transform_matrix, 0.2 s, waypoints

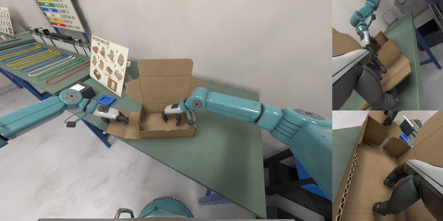R 516 -27 817, 0 0 -100, 43 90 0, 49, tips 16 12 125, 21 74 125, 4 77 125. L 476 225 838, 0 -23 -97, -4 97 -23, 22, tips 17 -21 106, 17 -72 107, 6 -44 75. Base. Head 0 49. Camera 167 0 1301, 66 0 -75, 0 -100 0
right matrix: -0.903 0.430 0.000 0.516 0.430 0.903 -0.002 -0.027 -0.001 -0.002 -1.000 0.817; gripper: 0.049; thumb: 0.016 0.012 0.125; index: 0.021 0.074 0.125; middle: 0.004 0.077 0.125
left matrix: -0.999 -0.043 0.005 0.476 -0.043 0.973 -0.229 0.225 0.005 -0.229 -0.973 0.838; gripper: 0.022; thumb: 0.017 -0.021 0.106; index: 0.017 -0.072 0.107; middle: 0.006 -0.044 0.075
base: 0.000 0.000 0.000
head: 0.002 0.849

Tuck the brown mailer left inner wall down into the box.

right matrix: -0.903 0.430 -0.002 0.515 0.430 0.903 0.000 -0.029 0.002 0.000 -1.000 0.800; thumb: 0.016 0.015 0.125; index: 0.021 0.079 0.125; middle: 0.004 0.079 0.125
left matrix: -0.999 -0.044 -0.003 0.493 -0.044 0.994 -0.096 0.204 0.007 -0.095 -0.995 0.847; thumb: 0.016 -0.021 0.106; index: 0.017 -0.073 0.107
